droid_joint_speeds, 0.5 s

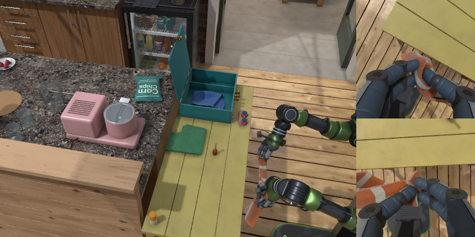R joints -6 -16 128 38 -90 95, 411 -124 205, 31 0 -95, 3 -100 1, 0, tips 0 -7 144, 12 7 147, -12 8 146. L joints -7 -21 130 34 -72 115, 413 126 206, 31 0 -95, 38 -92 13, 0, tips 0 15 144, 12 -2 146, -12 -1 145. Torso joints 756. Base. Camera 587 930 1472, 14 -68 -72, -98 -20 -1

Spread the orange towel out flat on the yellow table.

[0.00, -0.01, -0.03, 0.00, 0.03, -0.02, 1.00, 0.000, 0.000, 0.000, 0.000, 0.000, 0.000, 0.000, 0.000, 0.000, 0.00, -0.01, -0.03, 0.01, 0.03, -0.02, 1.00, 0.000, 0.000, 0.000, 0.000, 0.000, 0.000, 0.000, 0.000, 0.000, -0.088, 0.000, 0.000, 0.000]
